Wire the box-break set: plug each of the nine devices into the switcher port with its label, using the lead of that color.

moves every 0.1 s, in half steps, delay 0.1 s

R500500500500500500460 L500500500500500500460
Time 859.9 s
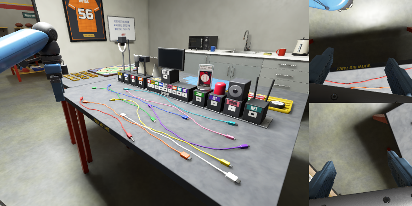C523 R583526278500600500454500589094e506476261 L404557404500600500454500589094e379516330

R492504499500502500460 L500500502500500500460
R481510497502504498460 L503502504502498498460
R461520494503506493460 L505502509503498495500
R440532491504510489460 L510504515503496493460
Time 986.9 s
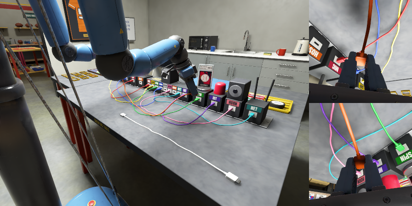C523 R545563428542590506484501599019e474516358 L446562525496591541400499493019e400515437

R470508571502474502500 L529508516500534498500
R468510571500474500500 L527508516500534498500
R466508574500474500500 L526508514500536500500
R466508574500474500500 L526510512500536500500
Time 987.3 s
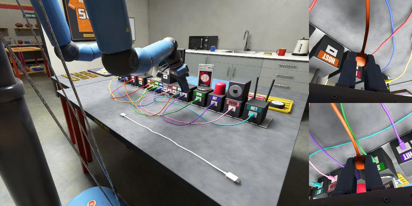C523 R538565444540591514465501594019e476515365 L453564529508591540402500520019e401515440

R468508571502474500500 L526510512500536500500
R466508572502474502500 L526508514500536500500
R466510572500474502500 L524508513498534500500
R468510571500474500500 L524508513498534500500
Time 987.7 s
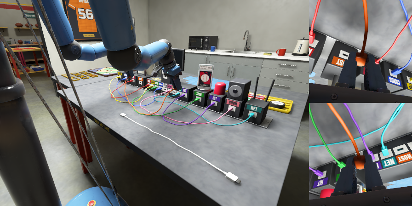C523 R529567462535591523445500584019e478512375 L459567532519591535413500549019e404514444

R468510569500476500500 L524510513500534500500
R469510565502478500500 L524512513500532500500
R480518554502482500500 L522520511500526500500
R490530540500486500500 L518528510500518500500
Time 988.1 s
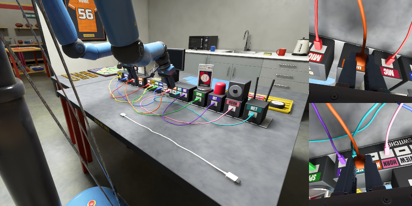C523 R524570475532590528433500574019e479509382 L464569535526592530425500566019e405512448

R500538524 L513536508500510500500
R504540514 L511540508
R507534509 L509536507
R507526505 L505526505
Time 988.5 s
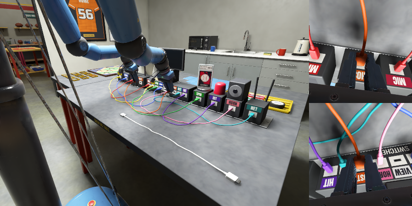C523 R524578480531591529430501571019e480506389 L467578537528592528430500571019e408511453

R502514502 L502512502
R500504500 L500504500
hold
hold
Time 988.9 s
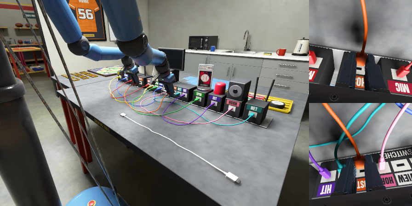C523 R524581481531591529430501571019e481504391 L467581537528592528429500571019e409510454

hold
hold
R502500502500498502500 L502500502
R505500503 L505500503
R507500505 L507498507
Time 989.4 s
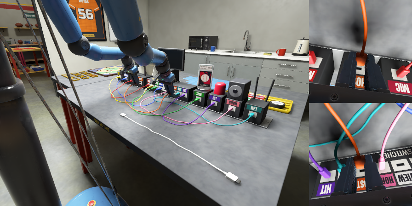C523 R525581481530591530429500571019e482504391 L468581537528592528429500571019e409510455

R507500507498500502500 L507498509502500498500
R507500507 L507498509
R507500507 L507500507
R507498507 L507498507
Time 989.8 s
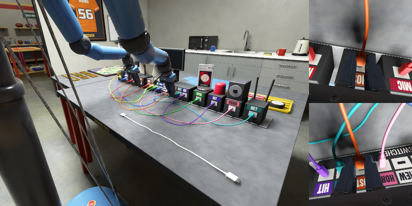C523 R526581483529591529429500571019e483503394 L469581539529591529429500571019e410509456

R509498509 L509498509
R512498512 L512498512
R514500514 L514498514
R517500518 L516498516
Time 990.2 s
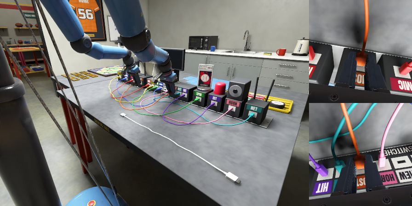C523 R527581483528592528429500570019e485500397 L470581540528592528429500571019e412507459

R517500520 L519498519
R519500521 L519500521
R521500521 L522500523
R522498523 L524500525
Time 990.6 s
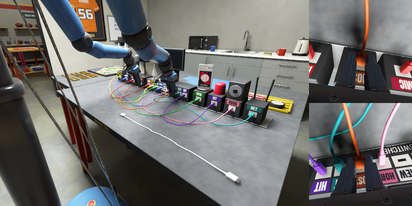C523 R528581484528592528429500570019e486499399 L471581541528592528429500571019e413506460

R526498526 L524498525
R529498530 L528498528
R531498532505500495500 L531498532
R536498535 L534500535
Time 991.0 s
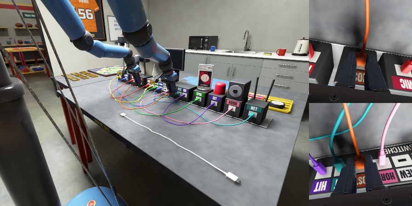C523 R528581484527593527429500570019e487496402 L471581541527593527429500571019e415505462

R538498539 L536500539
R510512511498500502500 L510512511498500502500 B500500500
hold
hold
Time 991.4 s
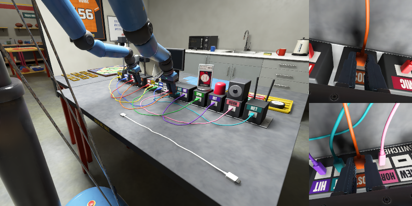C523 R528581484526593525429500570019e487496402 L471581541526593525429500571019e415505463

hold
hold
hold
R505508507 L505508507498500500500 B500500500
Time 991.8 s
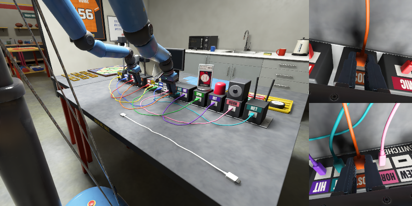C523 R528581484526593526429500570019e487497401 L471581541526593526429500571019e415505462

hold
hold
L507508507
R503504504 L503504504
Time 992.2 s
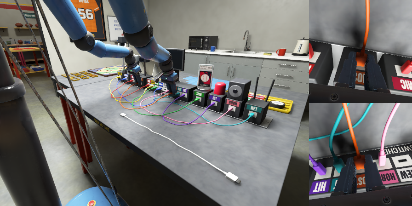C523 R528581484526593526429500570019e487497401 L471581541526593525429500571019e415505462

hold
hold
hold
hold
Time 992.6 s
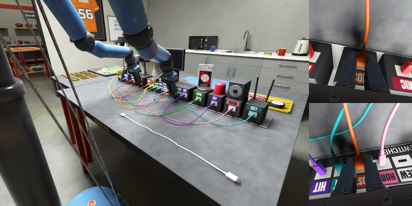C523 R528581484526593526429500570019e486498400 L471581541526593525429501571019e414506461

R500502502 L500502502
hold
hold
hold
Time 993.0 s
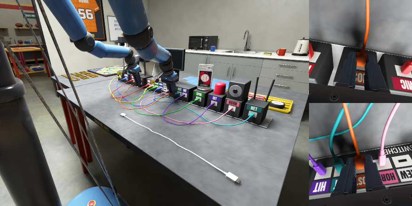C523 R528581484526593526429500570019e486498399 L471581541526593525429501571019e414506461

R500502502500500500511 L500502502500500500511
hold
hold
hold
R500496500 L502496500
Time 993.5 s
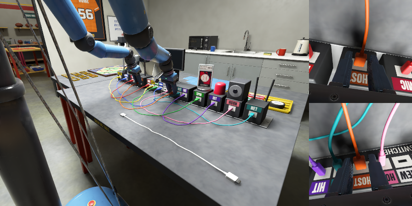C523 R528582485526593526429500570030e486498400 L471581541526593525429501571030e414506461

R502488500 L502490500502500500500
R501476492500502500500 L499480496502498500500
R498458470502508498500 L493462481502494500500
R497456440502514498500 L486456458502488498500
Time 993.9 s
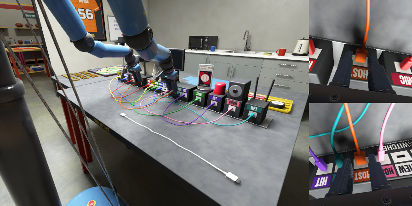C523 R528578483526593525430500571030e486499398 L471578541525593526428500570030e414506460

R503470411500524500500 L482468432500478498500
R508486394500532500500 L483482416500470500500
R510492389500534498500 L487490411502468500500
R512492391500534498500 L487492413502468500500
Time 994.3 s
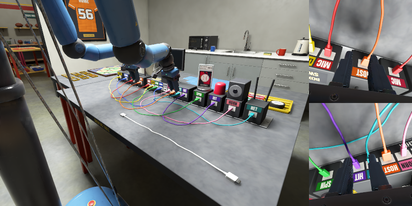C523 R529572464531593521445500583030e480509381 L468572525521593531417500556030e407513447

R512494393500532498500 L485494415500466500500
R512494393500532498500 L485494415500466500500
R512494391500534500500 L487496415500468498500
R512496391500534498500 L490498417500468498500
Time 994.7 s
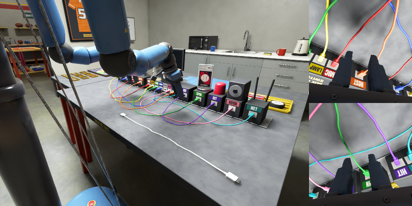C523 R531570440536592513467500594030e474515364 L465570506513592536406500533030e399516432

R514500391500534498500 L490500417500468500500
R516502392500536498500 L490502419502466500500
R517504394500536498500 L492506420502466500500
R517508394500534498500 L494510422500468500500
